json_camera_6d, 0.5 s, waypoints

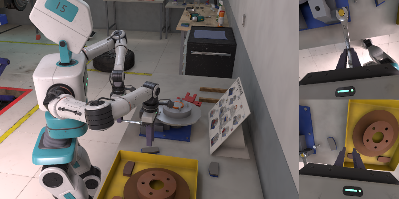R 3 188 1262, 0 88 47, -23 46 -86, 28. L -166 110 1564, -1 90 44, -21 43 -88, 16. Base. Camera 909, 0 -88 -47
{"right": {"position": [0.003, 0.188, 1.262], "rotation": [0.974, 0.111, -0.197, -0.226, 0.460, -0.859], "gripper": 0.028}, "left": {"position": [-0.166, 0.110, 1.564], "rotation": [0.978, 0.099, -0.186, -0.210, 0.428, -0.879], "gripper": 0.016}, "base": [0.000, 0.000, 0.000]}

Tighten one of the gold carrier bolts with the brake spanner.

{"right": {"position": [0.003, 0.187, 1.263], "rotation": [0.974, 0.111, -0.199, -0.228, 0.456, -0.860], "gripper": 0.028}, "left": {"position": [-0.123, 0.076, 1.630], "rotation": [0.709, 0.328, -0.625, -0.706, 0.334, -0.625], "gripper": 0.000}, "base": [0.000, 0.000, 0.000]}
